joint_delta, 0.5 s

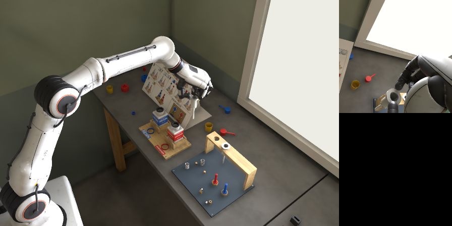R joints -18 28 71 -47 64 36, 775 161 1121, 1 0 -100, 92 -39 1, 17, tips 24 39 155, 25 90 156, 9 64 89, -14 60 79, -31 60 72. Torso joints 525. Base. Camera 241 -658 1942, 33 65 -68, 89 -46 -1

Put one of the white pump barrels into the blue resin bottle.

R384474540482507543485t500506498i501494498m500500500r500501499l501500500
